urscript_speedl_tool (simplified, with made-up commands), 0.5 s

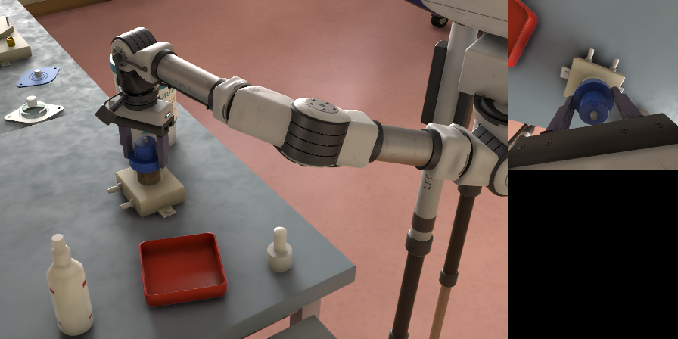R -208 751 1084, -1 100 1, -91 -1 40, 66. Camera 845, 0 59 81, 100 0 0

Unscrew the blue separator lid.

speedl(in_tool([-0.002, 0.001, -0.001, -0.01, 0.00, -2.09]), a=5)
rq_move(115)
